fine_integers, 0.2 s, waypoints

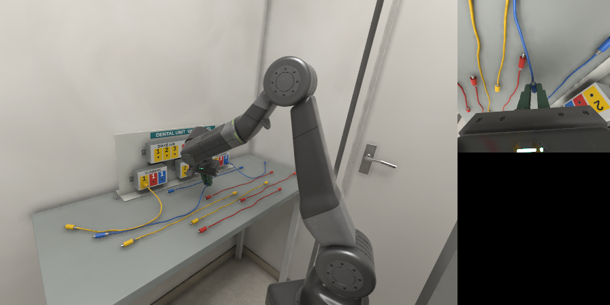R 520 271 905, 36 -22 -91, 52 85 -1, 12. Base. Camera -254 387 1298, 92 -23 -31, -22 -97 8
52042,27076,90465,7321,26160,-1699,1151,0,0,0

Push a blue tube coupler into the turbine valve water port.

51983,29423,90784,5141,26679,-1144,44,-12,-9,0
